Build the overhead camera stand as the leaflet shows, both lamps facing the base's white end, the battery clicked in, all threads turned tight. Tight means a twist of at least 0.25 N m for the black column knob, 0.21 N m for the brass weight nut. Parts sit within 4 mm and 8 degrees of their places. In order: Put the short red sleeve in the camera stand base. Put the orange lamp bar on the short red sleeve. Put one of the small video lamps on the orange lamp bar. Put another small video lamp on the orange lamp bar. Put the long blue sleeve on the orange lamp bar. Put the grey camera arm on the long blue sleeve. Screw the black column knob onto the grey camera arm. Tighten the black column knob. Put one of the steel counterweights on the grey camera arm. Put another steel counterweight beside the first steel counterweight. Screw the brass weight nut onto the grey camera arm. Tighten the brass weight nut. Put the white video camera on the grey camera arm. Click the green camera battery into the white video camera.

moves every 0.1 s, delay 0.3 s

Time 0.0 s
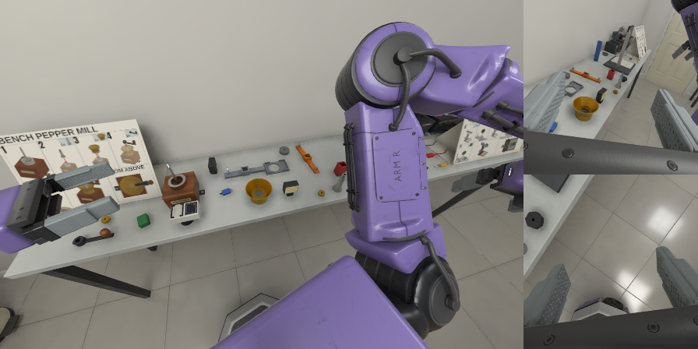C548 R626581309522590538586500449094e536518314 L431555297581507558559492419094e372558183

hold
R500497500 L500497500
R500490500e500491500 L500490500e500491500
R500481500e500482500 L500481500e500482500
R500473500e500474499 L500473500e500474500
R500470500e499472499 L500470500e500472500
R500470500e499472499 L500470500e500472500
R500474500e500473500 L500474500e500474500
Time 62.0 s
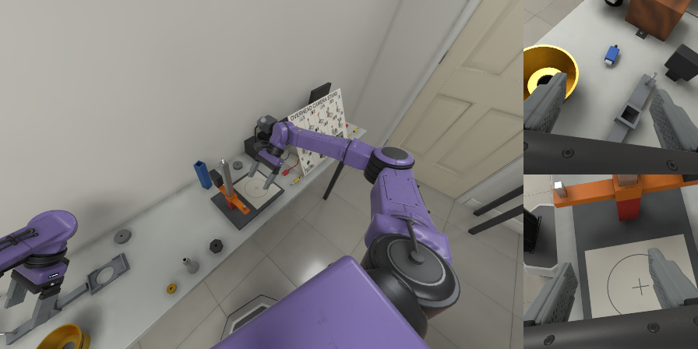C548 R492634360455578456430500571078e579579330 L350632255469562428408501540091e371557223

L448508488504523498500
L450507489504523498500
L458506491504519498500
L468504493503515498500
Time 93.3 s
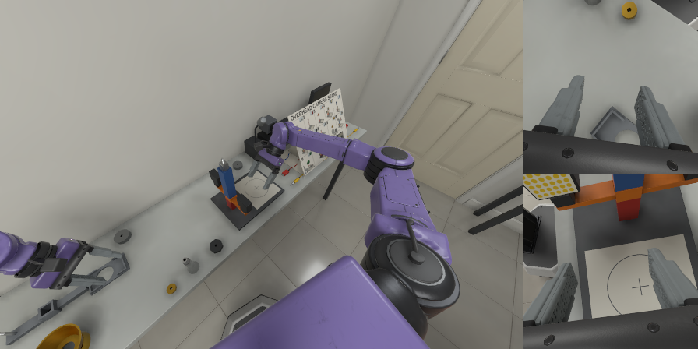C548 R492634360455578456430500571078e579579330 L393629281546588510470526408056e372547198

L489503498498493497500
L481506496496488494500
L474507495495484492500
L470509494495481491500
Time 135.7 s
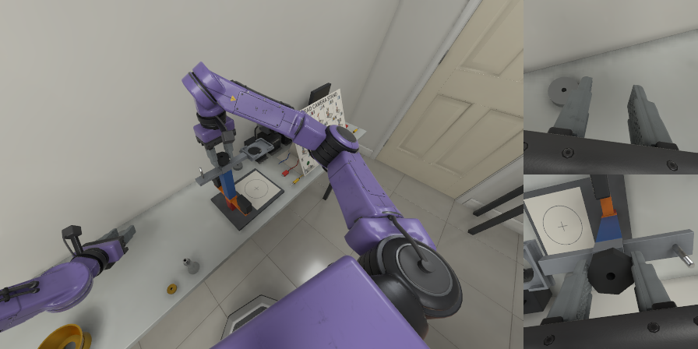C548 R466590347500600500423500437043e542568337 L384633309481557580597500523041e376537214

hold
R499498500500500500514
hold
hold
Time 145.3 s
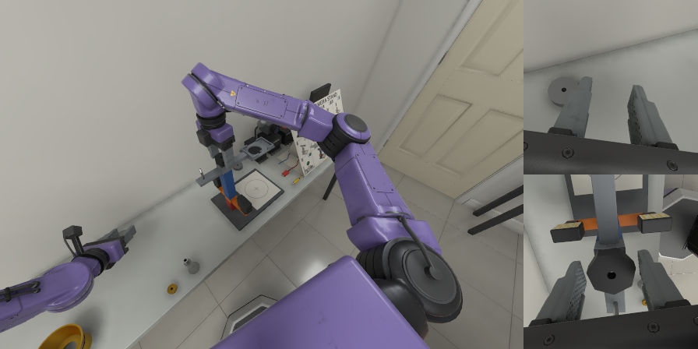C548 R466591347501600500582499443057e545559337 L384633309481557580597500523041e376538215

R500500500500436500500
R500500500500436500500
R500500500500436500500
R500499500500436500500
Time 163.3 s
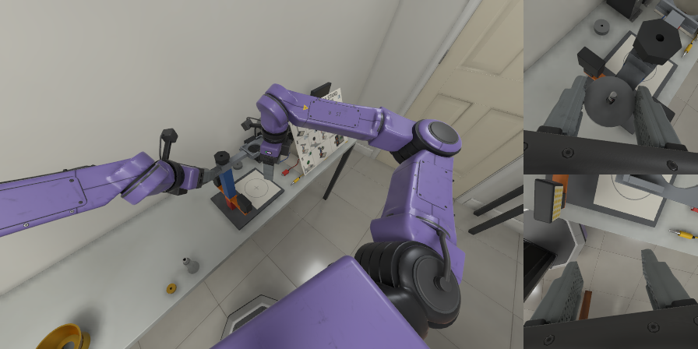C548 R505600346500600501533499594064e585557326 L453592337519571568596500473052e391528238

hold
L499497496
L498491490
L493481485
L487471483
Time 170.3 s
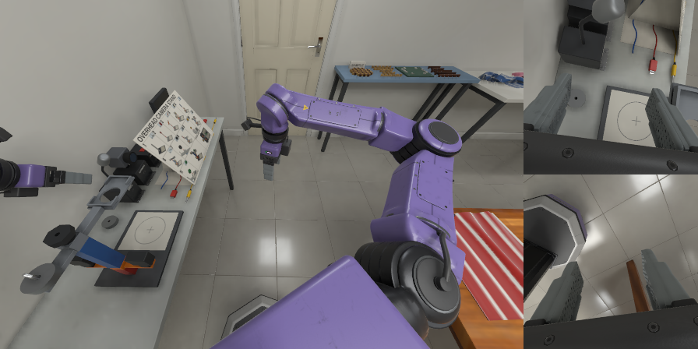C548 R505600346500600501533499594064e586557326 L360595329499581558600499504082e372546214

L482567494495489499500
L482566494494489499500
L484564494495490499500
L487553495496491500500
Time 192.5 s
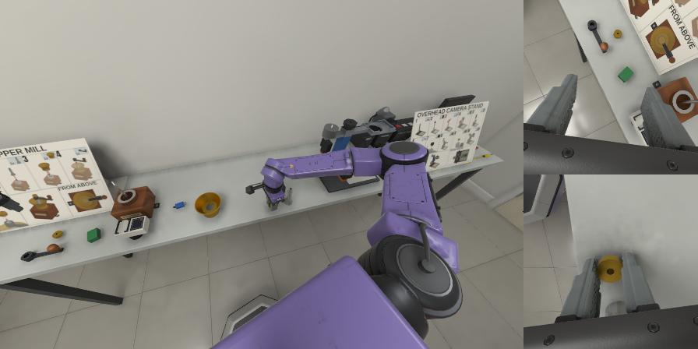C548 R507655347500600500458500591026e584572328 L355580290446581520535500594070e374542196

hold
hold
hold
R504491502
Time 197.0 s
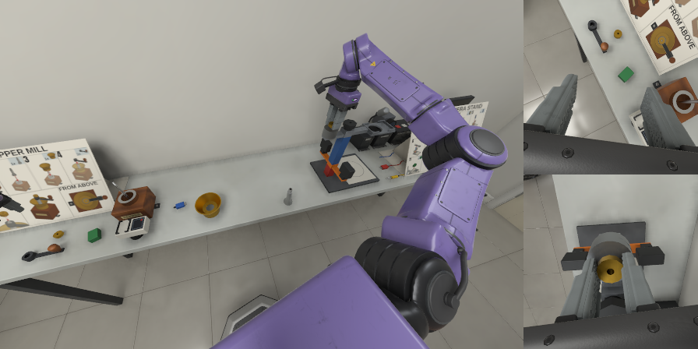C548 R560586388500600500470500595026e597555317 L355581290446581520535500594070e374542197

R501502500500568500500
R501502500500568500500
R501502501500569500500
R501502501500569500500
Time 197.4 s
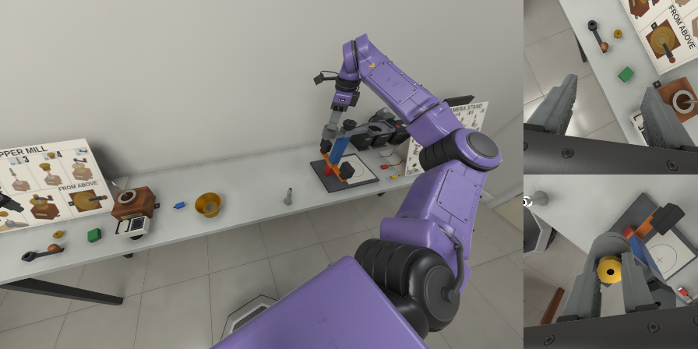C548 R560586388500600500547500588025e597557318 L355581290446581520535500594070e374542197

R501502501500569500500
R501502501500568500500
R501502501500568500500
R501502501500568500500
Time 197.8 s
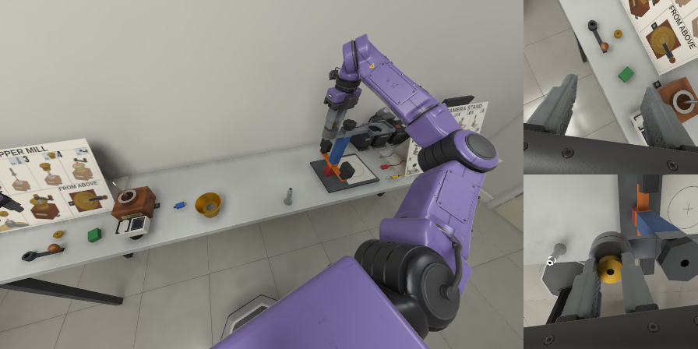C548 R560586388500600500596500527025e597558318 L355581290446581520535500594070e374542197

R502502501500569500500
R502502501500569500500e500507501
R502502501500569500500
R502502501500568500500
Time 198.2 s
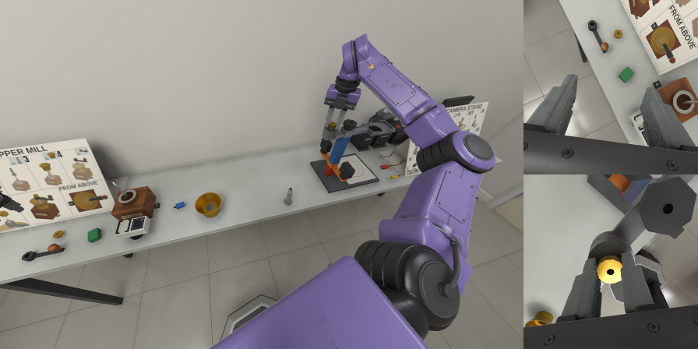C548 R560586388500600500586500449025e597559318 L355581290446581520535500594070e374542197

R502502501500568500500
R502501501500568500500
R502501500500569500500
R502501500500569500500
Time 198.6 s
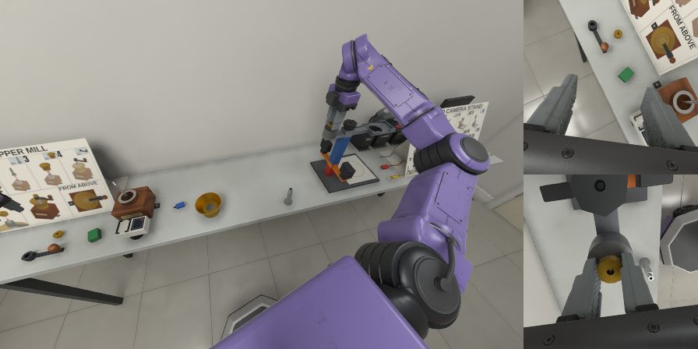C548 R560586388500600500523500403025e597560319 L355581290446582520535500594070e374542197

R502501500500569500500
R502501500500568500500
R502501500500568500500e499508502
R502501499500568500500
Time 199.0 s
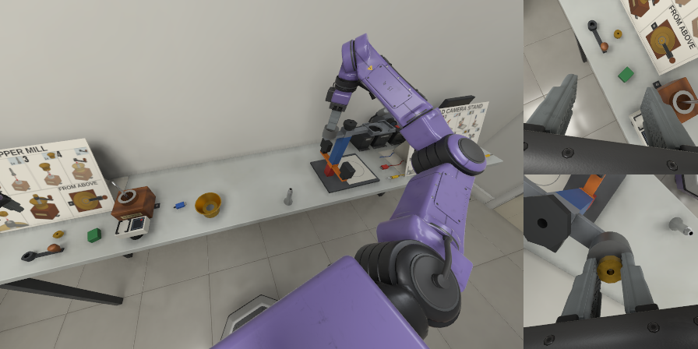C548 R560586388500600500446500416025e597561319 L355581290446582520535500594070e374542196

R502501499500569500500
R502501499500565500500
R502501499500546500500
R501501499500525500500
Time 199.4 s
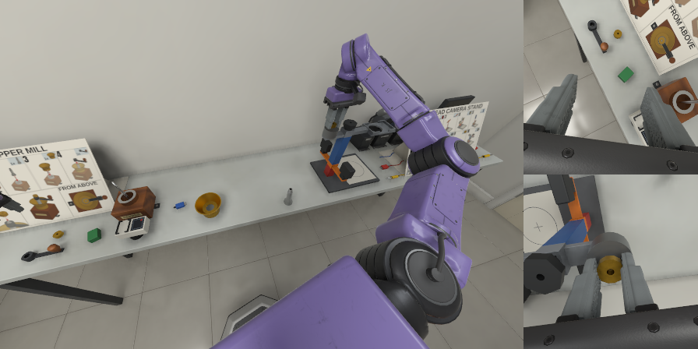C548 R560586388500600500402500481025e596563319 L355581290446582520535500594070e374542196

hold
hold
hold
hold
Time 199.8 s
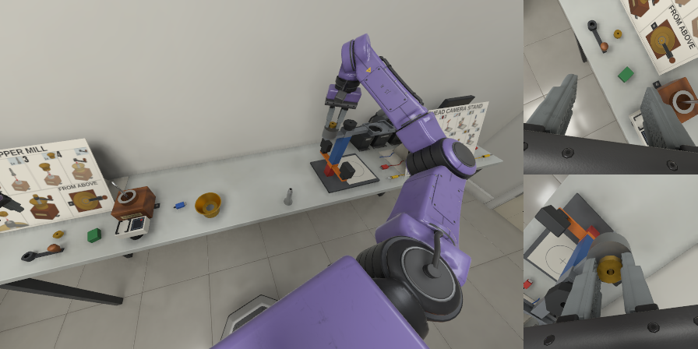C548 R560586388500600500405500530025e596565320 L355581290446582520535500594070e374542196

R501501499500500500514
hold
hold
hold
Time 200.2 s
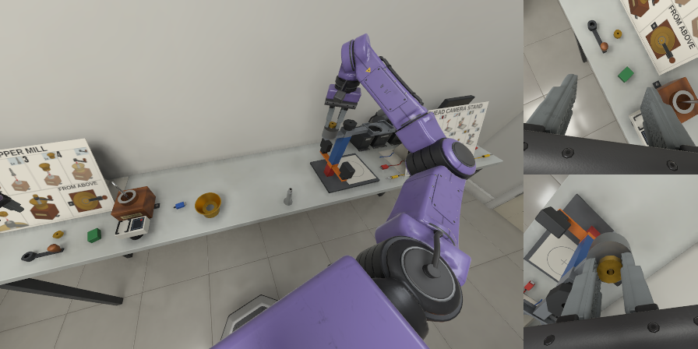C548 R560586388500600500405500532030e596565320 L355581290446581520535500594070e374542196

R500500500500495500500
R500499500500488500500
R500499500500473500500
R500499500500455500500
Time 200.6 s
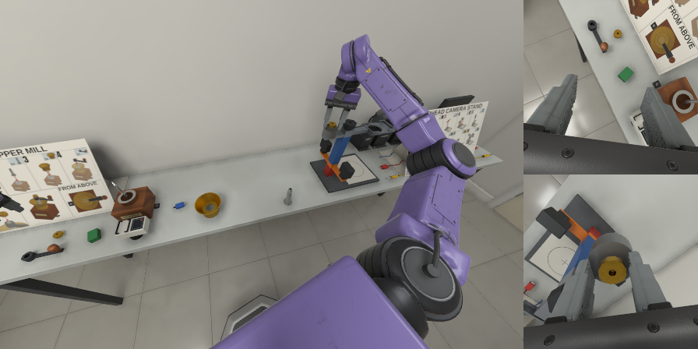C548 R560586388500600500405500531039e596565320 L355581290446581520535500594070e374542196

R500500500500441500500
R500500500500434500500
R500500500500431500500
R500499500500431500500
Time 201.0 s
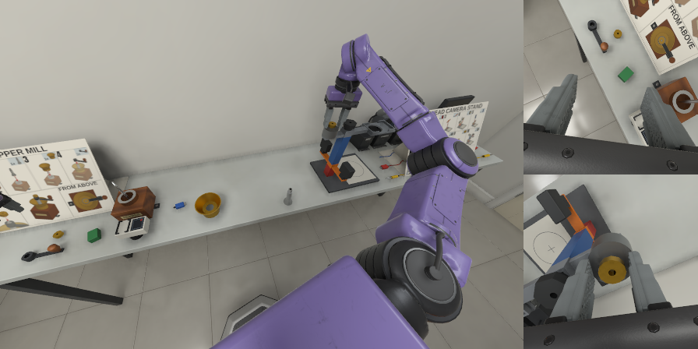C548 R560586388500600500401500486039e596564319 L355581290446581520535500594070e374542196

R500500500500431500500
R500500500500431500500
R500500500500431500500
R500499499500430500500
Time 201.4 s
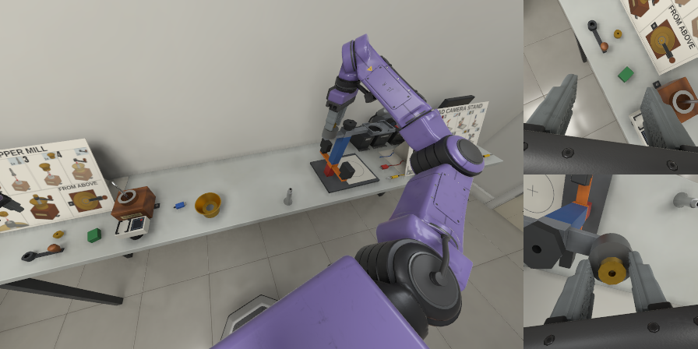C548 R560586388500600500434500425039e596562319 L355581290446581520535500594070e374542196

R500499500500430500500
R500500500500431500500e500499500
R500500500500431500500
R500500500500431500500
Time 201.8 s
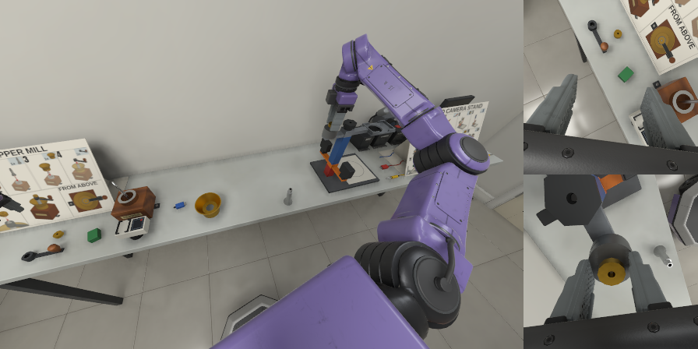C548 R560586388500600500511500401039e597560318 L355581290446581520535500594070e374542196

R500500500500431500500
R500500500500431500500
R500499499500431500500
R500499500500430501500
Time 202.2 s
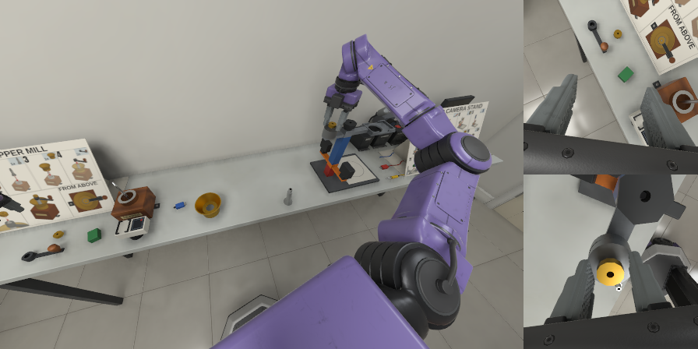C548 R560586388500600500580500440039e597560318 L355581290446581520535500594070e374542196

R500500500500430501500
R500500500500431500500
R500500500501431500500
R500499500500431500500
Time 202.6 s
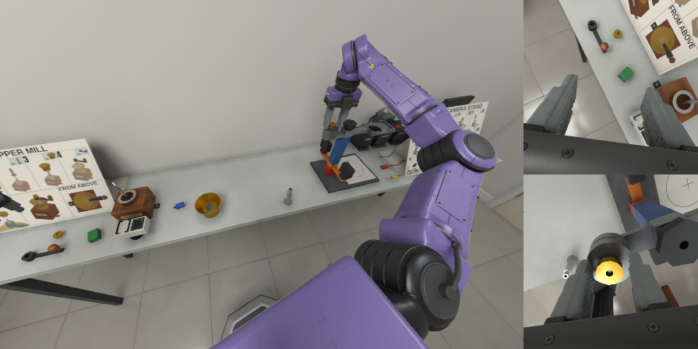C548 R560586388500600500598500518039e597558318 L355581290446581520535500594070e374542196

R500500500500431500500e500500500
R500500500500431500500
R500500500500431500500
R500500500500430500500
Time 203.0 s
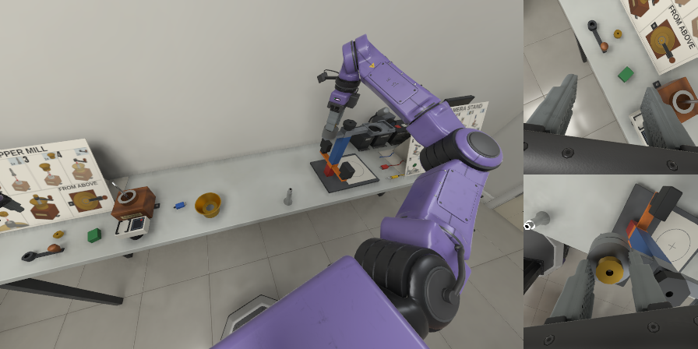C548 R560586388500600500553500585039e597557317 L355581290446581520535500594070e374542196

R500500499500443500500
R500500499500465500500
R500499500500485500500
hold
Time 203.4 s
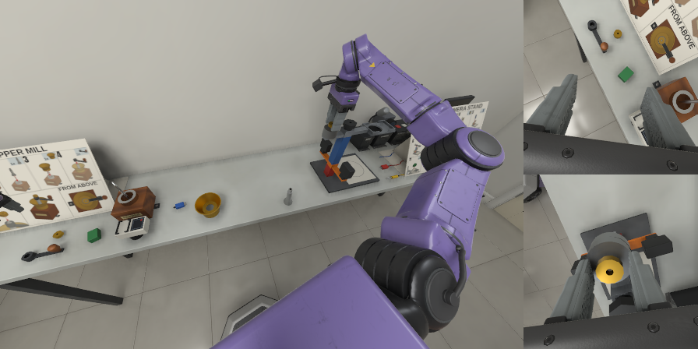C548 R560586388500600500475500597039e597556317 L355581290446581520535500594070e374542196

R500500500500499500461
hold
hold
hold
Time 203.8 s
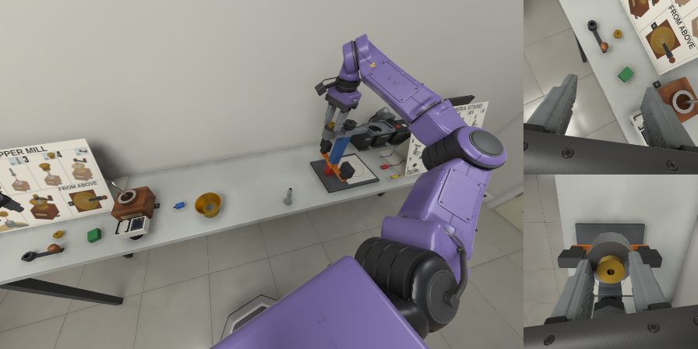C548 R560586388500600500455500589039e597555317 L355581290446581520535500594070e374542196

R500500500500512500500
R500500500500533500500
R500500500500552500500
R500500500500563500500
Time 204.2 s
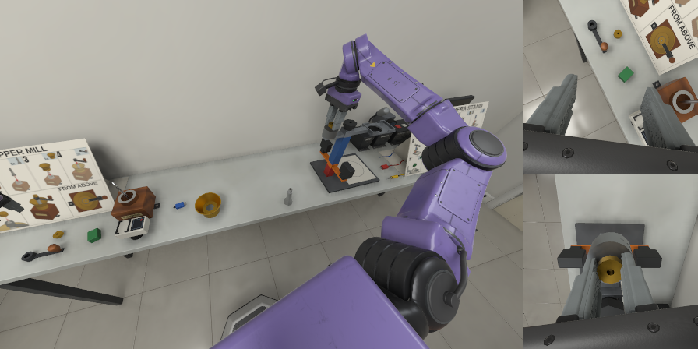C548 R560586388500600500455500589025e597555317 L355581290446581520535500594070e374542196

R500500500500566500500
R500500500500567500500
R500500500500567500500
R500500501500567500500
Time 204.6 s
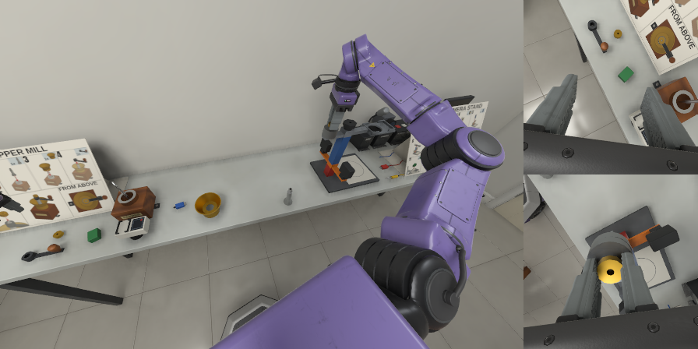C548 R560586388500600500513500599025e597556317 L355581290446581520535500594070e374542197

R500500501500567500500e499506502
R501500501500567500500
R501499501500567500500
R501499501500567500500
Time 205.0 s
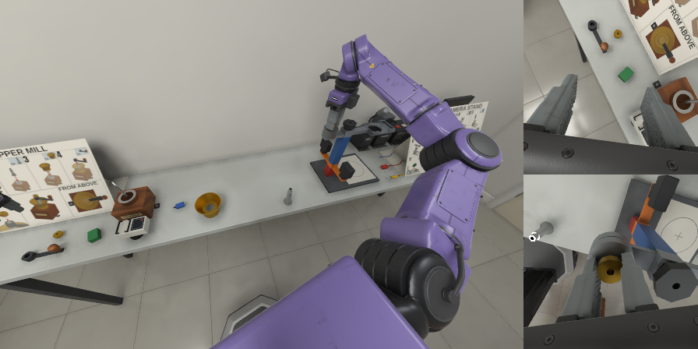C548 R560586388500600500585500552025e597557318 L355581290446581520535500594070e374542197

R501499501500567500500
R501499501500567500500
R502499501500567500500
R502499501500567500500
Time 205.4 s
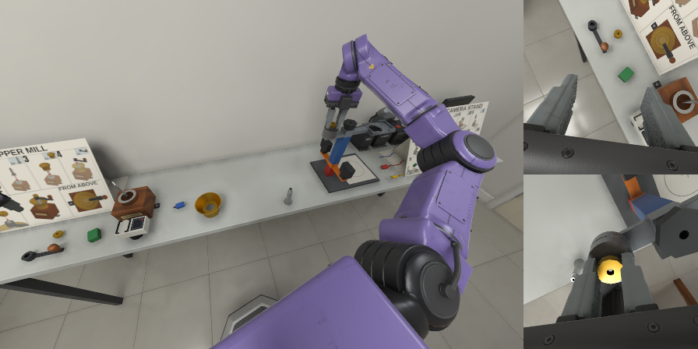C548 R560586388500600500599500486025e597558318 L355581290446581520535500594070e374542196

R502499501500567500500
R502499501500567500500
R502499501500567499500
R502499501500567499500e498506503
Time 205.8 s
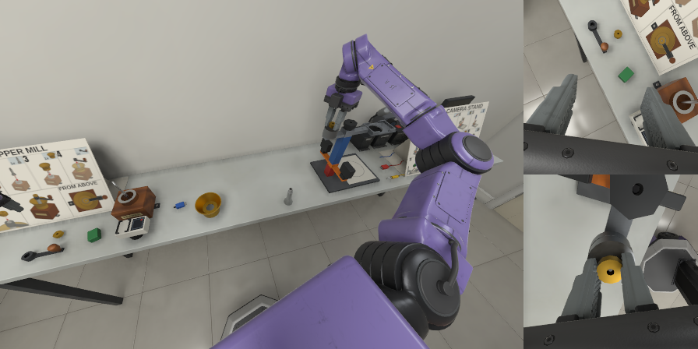C548 R560586388500600500559500419025e597559318 L355581290446582520535500594070e374542196

R502499500500567500500
R502499500500567500500
R502499500500567500500
R502499500500567500500
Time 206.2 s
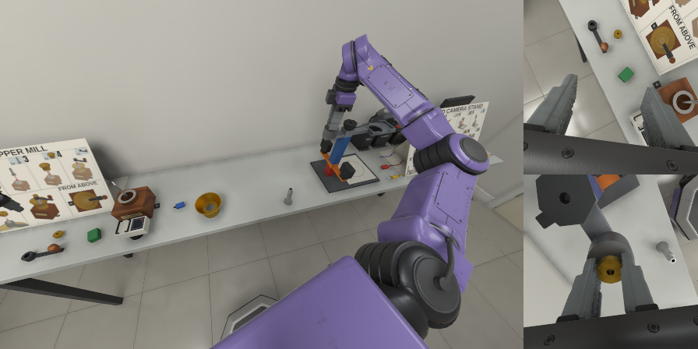C548 R560586388500600500484500401025e597561318 L355581290446582520535500594070e374542196

R502499499500567500500
R502499499500567500500
R502499499500567500500
R502499499500567500500
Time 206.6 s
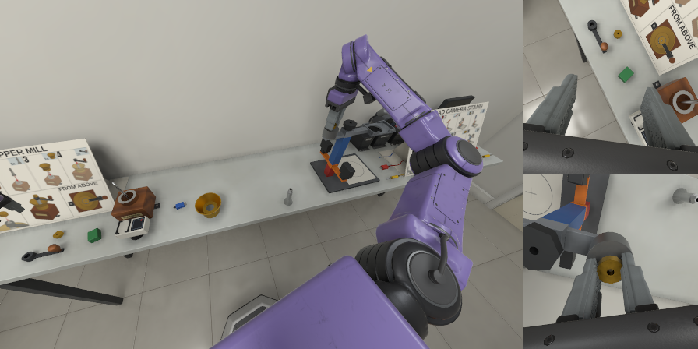C548 R560586388500600500418500442025e597563319 L355581290446582520535500594070e374542196

R502499499500555500500
R501499499500534500500
hold
hold
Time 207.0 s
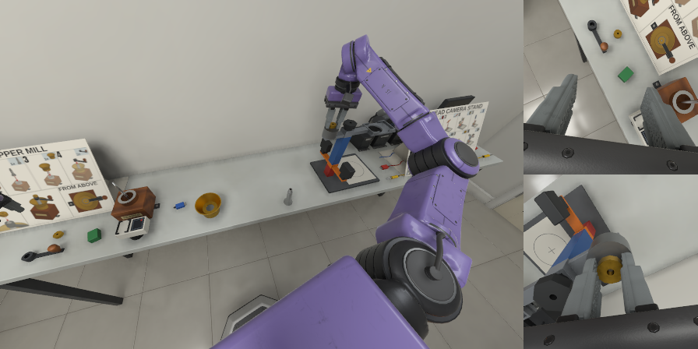C548 R560586388500600500401500517025e596564319 L355581290446582520535500594070e374542196

hold
hold
R501499499500499500514
hold
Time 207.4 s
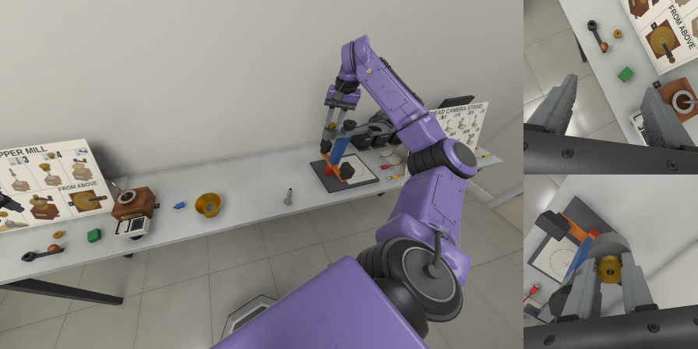C548 R560586388500600500407500537025e596565319 L355581290446581520535500594070e374542196

hold
hold
R500500500500499500500
R500500500500492500500
R500501500500482500500
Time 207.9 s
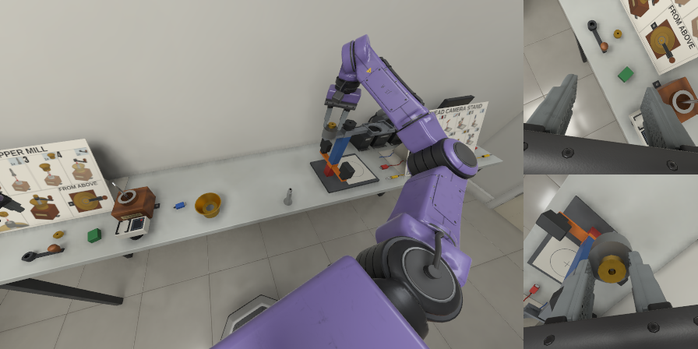C548 R560586388500600500407500537039e596565320 L355581290446581520535500594070e374542196

R500500499500464500500
R500500500500447500500
R500500500500436500500
R500500500500432500500e500498500
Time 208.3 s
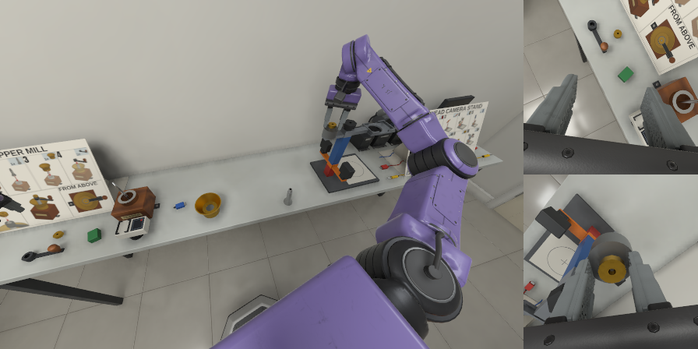C548 R560586388500600500404500529039e596564319 L355581290446581520535500594070e374542196

R500500500500431500500
R500500500500431500500
R500499500500431500500
R500500500500431500500
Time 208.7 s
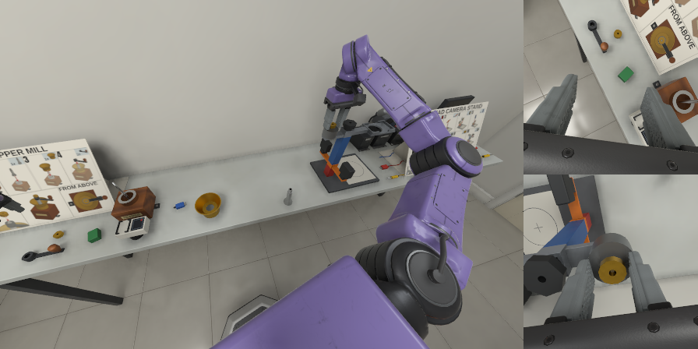C548 R560586388500600500408500462039e596563319 L355581290446581520535500594070e374542196

R500500500500431500500
R500500499500431500500
R500499500501431500500
R500499500501431500500
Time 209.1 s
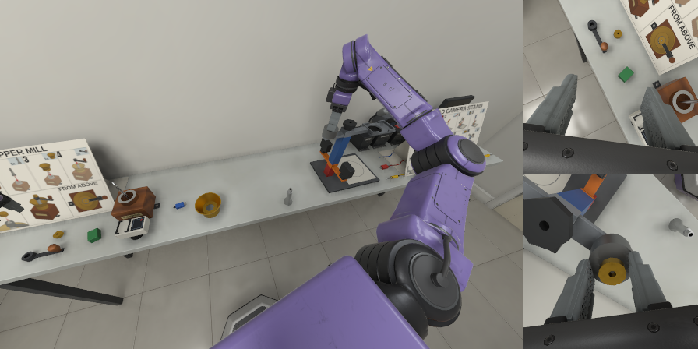C548 R560586388500600500465500406039e596562319 L355581290446581520535500594070e374542196

R500500500501430500500
R500500500500430500500
R500500500500431500500
R500500500500431500500e500499500
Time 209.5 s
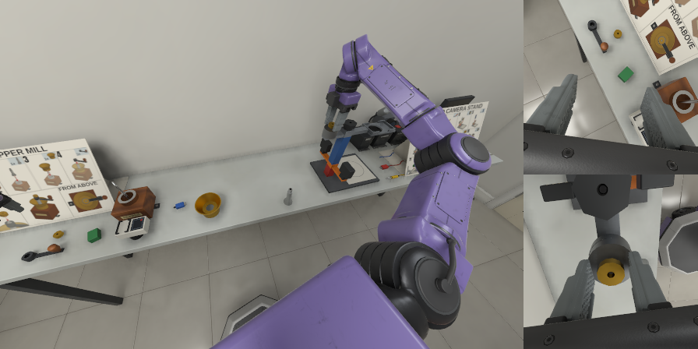C548 R560586388500600500544500410039e597560318 L355581290446581520535500594070e374542196

R500500499500431500500
R500500499500431500500
R500500500500431500500
R500499500500431500500
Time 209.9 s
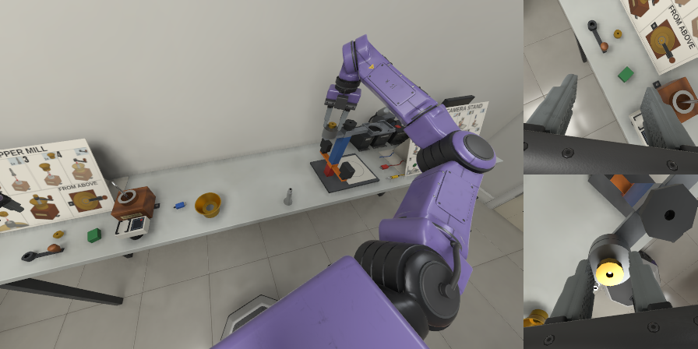C548 R560586388500600500596500472039e597559318 L355581290446581520535500594070e374542196

R500500500501430500500
R500500500500430500500
R500500500500431500500
R500499500500431500500
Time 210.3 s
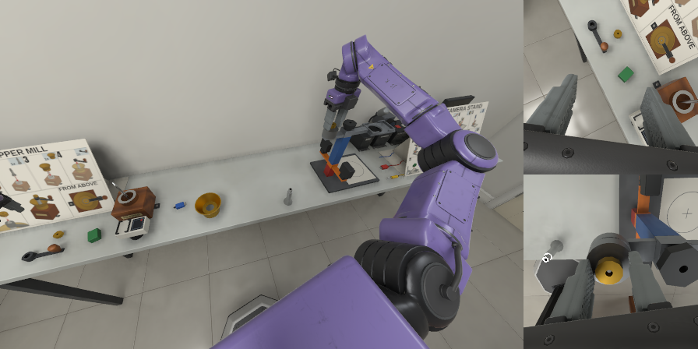C548 R560586388500600500586500551039e597558318 L355581290446581520535500594070e374542196

R500499500500431500500
R500500500500434500500e500500500
R500500500500453500500
hold
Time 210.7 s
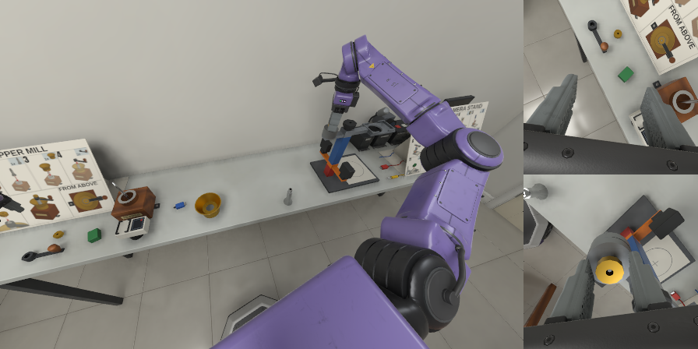C548 R560586388500600500521500598039e597556317 L355581290446581520535500594070e374542196

hold
R500499500500498500461
hold
hold
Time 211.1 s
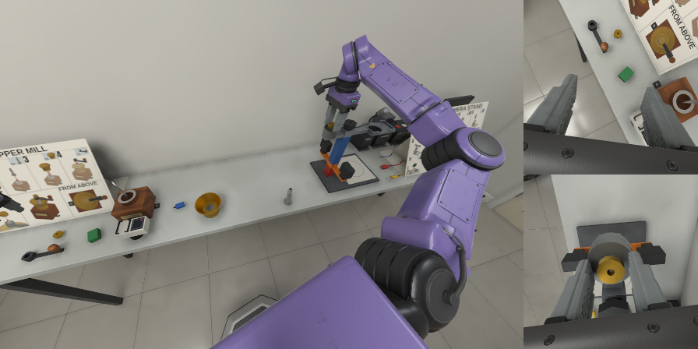C548 R560586388500600500461500592039e597556317 L355581290446581520535500594070e374542196

hold
R500499499500504500500
R500499499500523500500
R500499500500544500500
R500499500500559500500
